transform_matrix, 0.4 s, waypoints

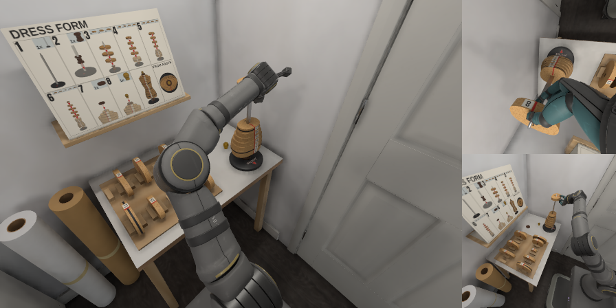R 444 -476 386, 71 -70 1, 1 -1 -100, 10, tips 13 23 104, 13 54 105, 6 38 53. Base. Camera -1 99 718, 52 -52 -67, -71 -71 0
matrix: -0.704 0.008 0.711 0.444 -0.711 -0.012 -0.703 -0.476 0.003 -1.000 0.014 0.386; gripper: 0.010; thumb: 0.013 0.023 0.104; index: 0.013 0.054 0.105; middle: 0.006 0.038 0.053
base: 0.000 0.000 0.000

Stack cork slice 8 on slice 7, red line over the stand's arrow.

matrix: -0.632 0.010 0.775 0.442 -0.775 -0.012 -0.632 -0.476 0.003 -1.000 0.015 0.351; gripper: 0.019; thumb: 0.013 0.017 0.104; index: 0.013 0.060 0.105; middle: 0.006 0.037 0.058
